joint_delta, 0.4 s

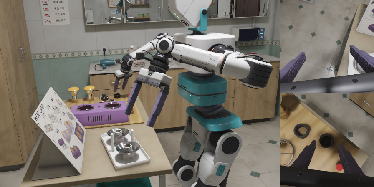R joints 59 95 -80 109 -125 67 91, 374 -605 78, 21 -42 -88, -90 -43 0, 63. L joints 95 77 -79 118 -108 89 59, 490 403 269, 47 17 -87, 34 -94 0, 128. Torso joints 383. Base. Camera 697 1232 625, -24 -92 -30, -96 26 -4

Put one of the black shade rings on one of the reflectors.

R470457478424479440502500 B500500500
